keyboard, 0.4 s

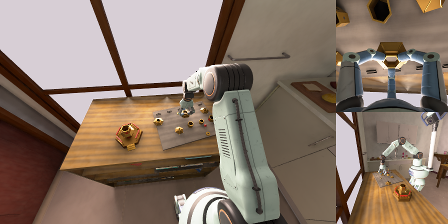R 129 662 544, 0 100 0, -94 0 34, 30, tips 0 -25 131, 20 11 131, -20 10 131. Base. Head -6 50. Camera 715, 0 77 64, 100 0 0

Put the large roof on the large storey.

> a88 r22 s38 q2 x15
